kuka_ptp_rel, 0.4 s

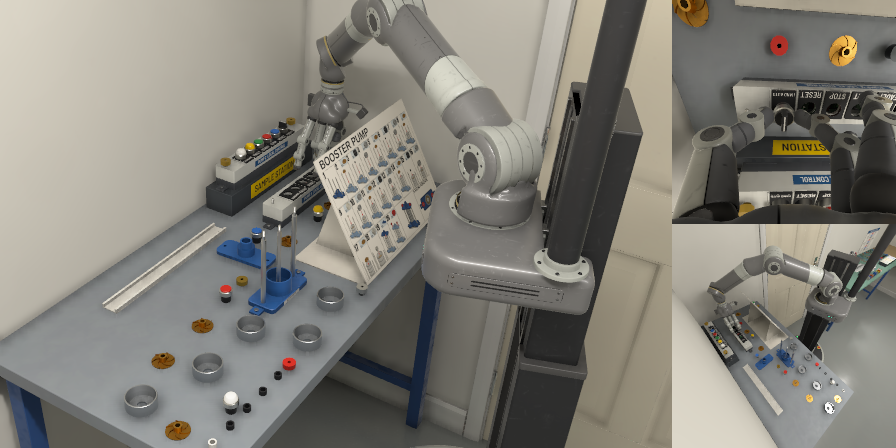R joints 49 63 -11 64 -3 66 -152, 466 -565 948, 2 4 -100, 33 94 4, 24, tips 0 -25 176, 30 99 175, 0 22 178, -30 95 176. Torso joints 893. Base. Camera 139 1292 1903, 13 -84 -53, -98 -19 6

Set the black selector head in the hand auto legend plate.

PTP_REL {A1 0.12, A2 0.18, A3 0.13, A4 0.36, A5 0.19, A6 -0.66, A7 0.09}
GRIP(7.3)
SET_thumb({thumb_x 0.0, thumb_y 10.9, thumb_z -5.1})
SET_index({index_x 0.0, index_y -3.4, index_z 0.5})
SET_middle({middle_x 0.0, middle_y -15.2, middle_z -8.6})
SET_ring({ring_x 0.0, ring_y -0.4, ring_z 0.7})
